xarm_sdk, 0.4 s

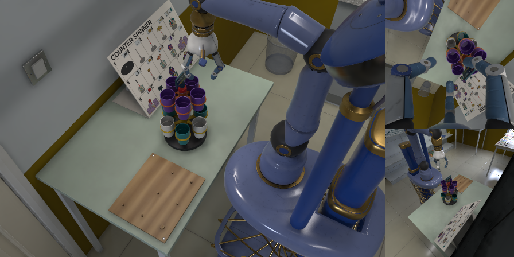R 370 -21 381, 1 0 -100, 100 0 1, 59, tips 0 -38 146, 32 19 147, -32 19 146. Base. Camera -34 688 1156, 32 -52 -79, -86 -50 -2
arm.set_servo_cartesian([369.7, -21.0, 381.4, 179.3, -0.2, 90.0])
arm.set_gripper_position(352)
arm.move_thumb(0.0, -37.5, 146.5)
arm.move_index(32.3, 18.5, 146.8)
arm.move_middle(-32.4, 18.9, 146.4)
base.move(0.0, 0.0, 0.0)

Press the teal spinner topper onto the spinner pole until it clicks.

arm.set_servo_cartesian([365.2, -21.2, 382.2, 179.8, -0.3, 89.9])
arm.set_gripper_position(353)
arm.move_thumb(0.0, -37.7, 147.1)
arm.move_index(32.2, 19.0, 146.7)
arm.move_middle(-32.2, 18.8, 146.4)
base.move(0.0, -0.1, 0.0)
